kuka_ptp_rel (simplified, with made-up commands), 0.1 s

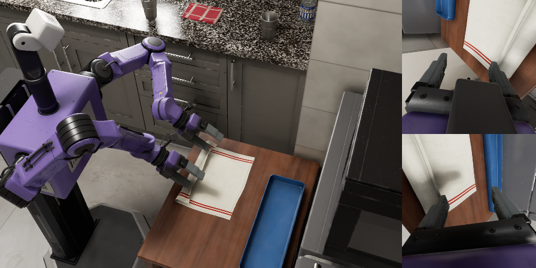R joints 139 -13 47 114 48 64 32, 489 45 92, 80 1 -60, 60 -3 80, 82. L joints 45 69 121 139 -133 -87 6, 502 219 92, 80 1 -60, -60 3 -80, 82. Torso joints 670. Camera 859 -804 1389, -24 61 -76, 95 31 -5

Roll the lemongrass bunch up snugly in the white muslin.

R: PTP_REL {A1 -2.82, A2 2.51, A3 1.31, A4 0.05, A5 -2.85, A6 3.47, A7 -2.97}
L: PTP_REL {A1 0.07, A2 -0.06, A3 0.00, A4 0.04, A5 0.10, A6 -0.16, A7 0.03}
